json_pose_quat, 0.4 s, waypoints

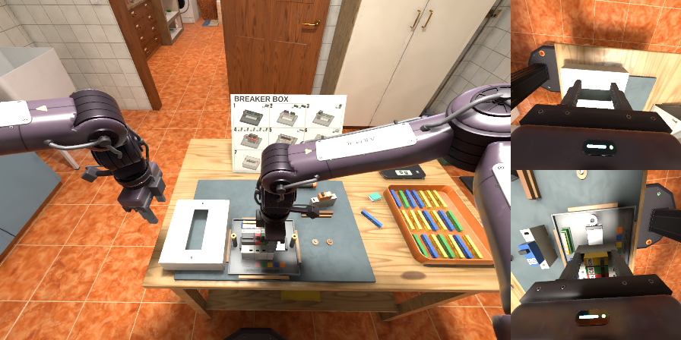R 401 -41 83, 0 0 -100, -100 0 0, 56. L 430 262 173, 0 0 -100, 100 -1 0, 54. Base. Camera 135 3 651, 67 1 -74, 1 -100 0
{"right": {"position": [0.401, -0.041, 0.083], "rotation": [0.002, 0.707, -0.708, 0.001], "gripper": 0.056}, "left": {"position": [0.430, 0.262, 0.173], "rotation": [0.002, 0.710, 0.704, -0.001], "gripper": 0.054}, "base": [0.000, 0.000, 0.000]}

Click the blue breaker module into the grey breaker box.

{"right": {"position": [0.401, -0.042, 0.085], "rotation": [0.003, 0.708, -0.706, 0.001], "gripper": 0.054}, "left": {"position": [0.429, 0.262, 0.173]}}
